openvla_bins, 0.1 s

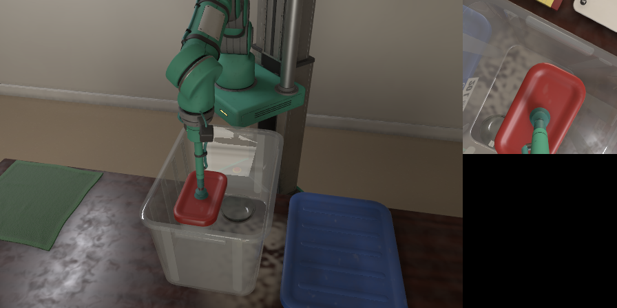R -69 94 901, -1 80 60, -90 25 -34, 0. Camera 844, 0 -79 -61

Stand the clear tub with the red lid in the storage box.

128 141 138 129 128 127 0
